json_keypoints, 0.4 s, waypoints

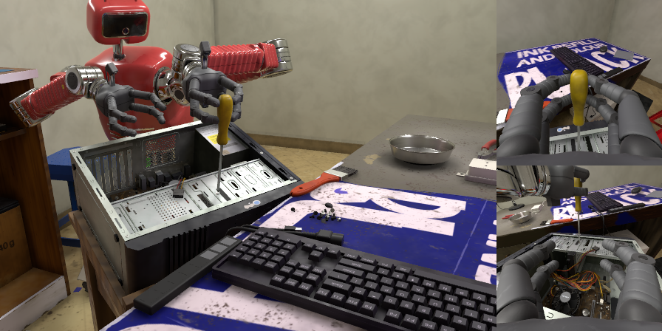R 585 411 866, 22 93 -31, 96 -27 -13, 70, tips 18 -43 146, 18 43 147, -18 43 147, -18 -43 147. L 655 649 920, 64 71 -28, 74 -67 -1, 20, tips 18 17 146, 18 -18 145, -18 -17 146, -18 17 146. Camera 1417 1043 1104, -86 -39 -33, -41 91 -2
{"right": {"points": [558.7, 299.7, 903.6, 541.7, 422.8, 872.0, 627.7, 398.7, 860.4], "thumb": [18.4, -43.4, 146.4], "index": [18.4, 42.8, 146.7], "middle": [-18.4, 42.8, 146.7], "ring": [-18.4, -42.8, 146.7]}, "left": {"points": [577.9, 563.6, 954.0, 669.5, 635.9, 919.9, 640.2, 662.5, 920.4], "thumb": [18.1, 17.5, 145.5], "index": [18.4, -18.1, 145.3], "middle": [-18.4, -16.5, 145.5], "ring": [-18.4, 17.0, 145.5]}}

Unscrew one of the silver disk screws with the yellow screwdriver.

{"right": {"points": [558.3, 300.0, 903.9, 541.0, 423.1, 872.3, 627.5, 398.9, 860.7], "thumb": [18.4, -44.0, 146.9], "index": [18.4, 42.9, 147.0], "middle": [-18.4, 42.9, 147.0], "ring": [-18.4, -42.9, 147.0]}, "left": {"points": [547.5, 606.1, 953.4, 659.3, 640.4, 923.7, 649.1, 662.6, 921.2], "thumb": [17.5, -9.5, 131.6], "index": [20.4, 18.9, 124.3], "middle": [-16.4, 20.5, 123.5], "ring": [-16.4, -19.9, 123.6]}}
